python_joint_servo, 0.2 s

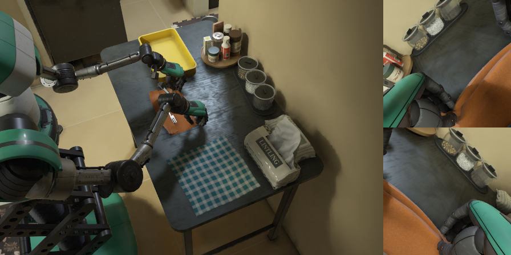R joints 53 0 -57 65 11 -65 45, 598 69 15, 1 0 -100, 99 16 1, 8, tips 15 34 124, 21 59 125, 4 54 125, -12 56 122, -28 57 109. L joints 28 24 -11 86 29 -64 -3, 594 265 15, 1 0 -100, -98 20 -1, 6, tips 15 -34 125, 21 -56 126, 4 -56 125, -12 -56 122, -28 -57 109. Torso joints 242. Base. Camera 278 -775 1127, 21 58 -79, 93 -37 -2
right.servo_j([0.922, 0.007, -0.992, 1.129, 0.195, -1.130, 0.788])
right.gripper.move(0.008)
right.move_thumb(0.015, 0.034, 0.124)
right.move_index(0.021, 0.059, 0.125)
right.move_middle(0.004, 0.054, 0.125)
right.move_ring(-0.012, 0.056, 0.122)
right.move_little(-0.028, 0.057, 0.109)
left.servo_j([0.490, 0.426, -0.200, 1.493, 0.509, -1.125, -0.054])
left.gripper.move(0.006)
left.move_thumb(0.015, -0.034, 0.125)
left.move_index(0.021, -0.056, 0.126)
left.move_middle(0.004, -0.056, 0.125)
left.move_ring(-0.012, -0.056, 0.122)
left.move_little(-0.028, -0.057, 0.109)
torso.move(0.242)
base.move(0.000, 0.000, 0.000)

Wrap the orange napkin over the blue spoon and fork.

right.servo_j([0.916, 0.009, -0.994, 1.138, 0.190, -1.134, 0.793])
right.gripper.move(0.000)
right.move_thumb(0.015, 0.038, 0.124)
right.move_index(0.021, 0.054, 0.125)
right.move_middle(0.004, 0.049, 0.125)
right.move_ring(-0.012, 0.051, 0.122)
right.move_little(-0.028, 0.052, 0.109)
left.servo_j([0.479, 0.428, -0.200, 1.504, 0.506, -1.130, -0.050])
left.gripper.move(0.000)
left.move_thumb(0.015, -0.039, 0.125)
left.move_index(0.021, -0.049, 0.125)
left.move_middle(0.004, -0.051, 0.125)
left.move_ring(-0.012, -0.051, 0.122)
left.move_little(-0.028, -0.052, 0.109)
